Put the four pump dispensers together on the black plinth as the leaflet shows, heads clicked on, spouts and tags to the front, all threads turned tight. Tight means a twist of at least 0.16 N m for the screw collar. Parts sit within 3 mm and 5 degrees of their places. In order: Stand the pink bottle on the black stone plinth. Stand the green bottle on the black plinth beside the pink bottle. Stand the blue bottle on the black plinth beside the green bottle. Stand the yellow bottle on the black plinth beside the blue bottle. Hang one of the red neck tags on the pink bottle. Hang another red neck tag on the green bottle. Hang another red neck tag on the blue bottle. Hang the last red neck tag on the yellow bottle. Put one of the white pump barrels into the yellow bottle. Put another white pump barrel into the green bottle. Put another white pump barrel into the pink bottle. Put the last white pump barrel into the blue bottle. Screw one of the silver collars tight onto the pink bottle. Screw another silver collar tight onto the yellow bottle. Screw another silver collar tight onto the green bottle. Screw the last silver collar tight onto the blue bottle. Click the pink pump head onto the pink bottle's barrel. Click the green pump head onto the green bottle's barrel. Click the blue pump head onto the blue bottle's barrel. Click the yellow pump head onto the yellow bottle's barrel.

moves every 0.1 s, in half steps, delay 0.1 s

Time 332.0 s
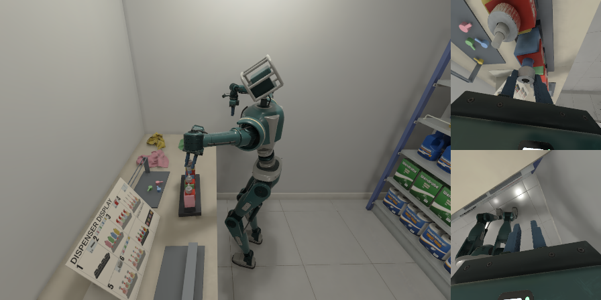C530 R521652657500600500521500598021e590610682 L455675503480586452593501463033e470608457

hold
L500504500
L500510500
L500512500
L498510501
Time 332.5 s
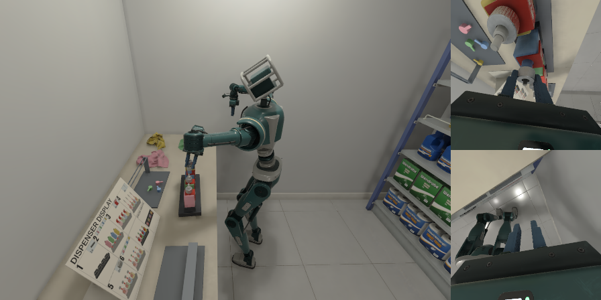C530 R521652657500600500521500598021e590610682 L455676503481586453593501463033e470608457

hold
hold
hold
L500502500
L500494500
hold
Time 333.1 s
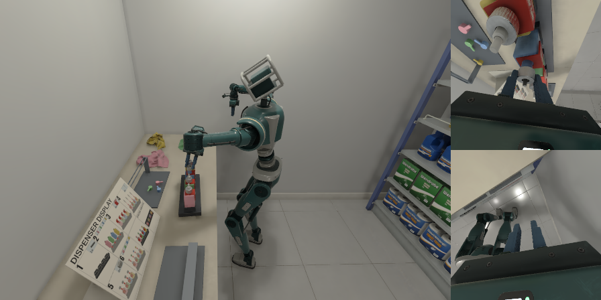C530 R521652657500600500521500598021e590610682 L455676503481586453593501463033e469609458

L500494500
hold
hold
hold
L495500496
L493500493
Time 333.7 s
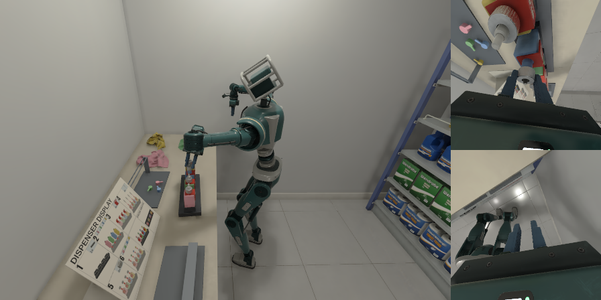C530 R521652657500600500521500598021e590610682 L455675503481586453593501463033e470608457

L494500494
L496500498
L497500499
hold
L503500501
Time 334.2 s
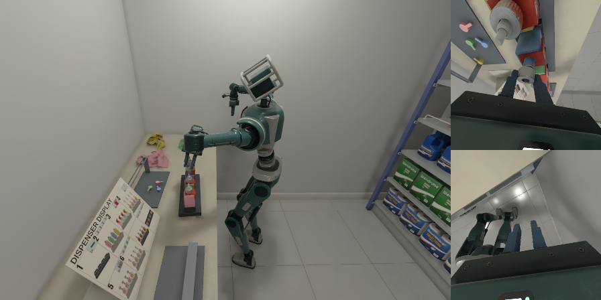C530 R521652657500600500521500598021e590610682 L454675502481586453593501463033e470608456

L506500501
L504500502
L504500502
hold
hold
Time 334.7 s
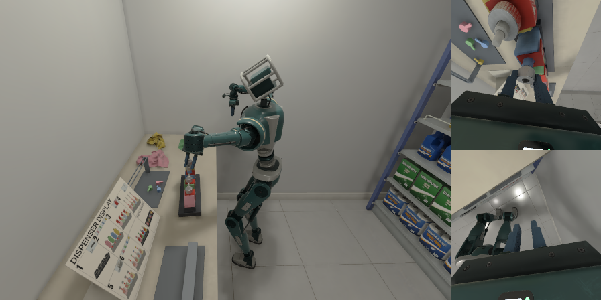C530 R521652657500600500521500598021e590610682 L455675503481586453593501463033e470608456

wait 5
L499500503
L500500504498500501500
hold
hold
L500504500
L500508500
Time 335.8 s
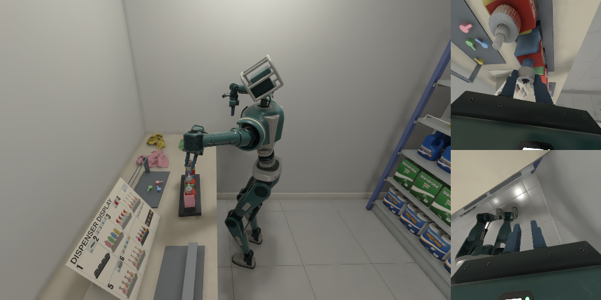C530 R521652657500600500521500598021e590610682 L455675503480586452593501463033e470608457

L500512500
L500510500
L500510500
hold
hold
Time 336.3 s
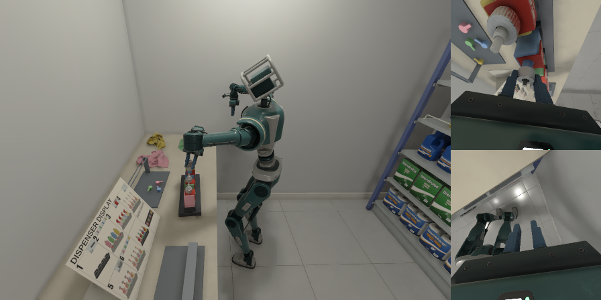C530 R521652657500600500521500598021e590610682 L455676503480585452593501463033e469609458

L500502500
L500494500
hold
L500494500
L500498500
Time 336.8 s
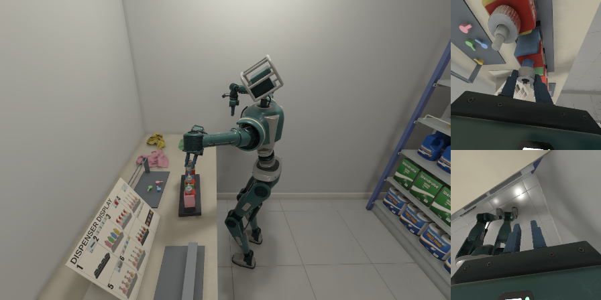C530 R521652657500600500521500598021e590610682 L455675503480586453593501463033e470609457

hold
hold
L501500497
hold
L499500498
hold
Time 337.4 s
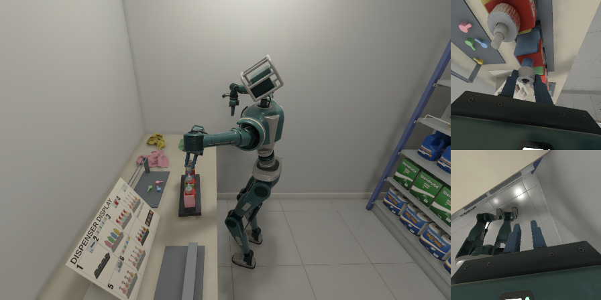C530 R521652657500600500521500598021e590610682 L455675503480586452593501463033e470609457

L500504500
L500508500
L500510500
L500510500
hold
hold
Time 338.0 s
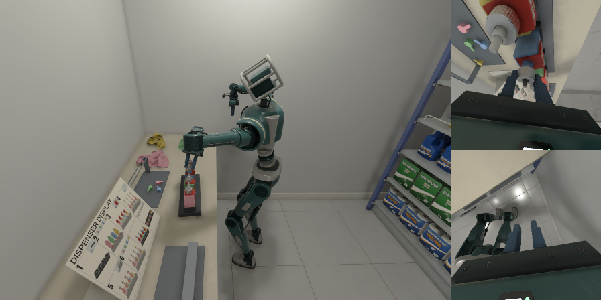C530 R521652657500600500521500598021e590610682 L455677503480586452593501463033e469609457

hold
L500506500503500501505
L500510500
L502512499500500500500
L500510500498506501500
